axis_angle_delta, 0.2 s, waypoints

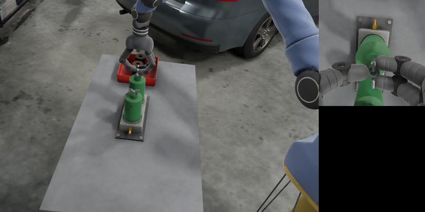R 527 -740 207, 1 -1 -100, -90 44 -1, 7, tips 0 -16 158, 15 13 159, -15 13 159. Base. Camera 926 240 928, -36 -67 -65, -91 39 10

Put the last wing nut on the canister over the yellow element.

position: 0.0 0.1 -0.3; gripper: 0.0; thumb: 0.0 0.4 -0.2; index: 0.0 -0.3 -0.2; middle: 0.0 -0.5 -0.2
base: 0.0 0.0 0.0
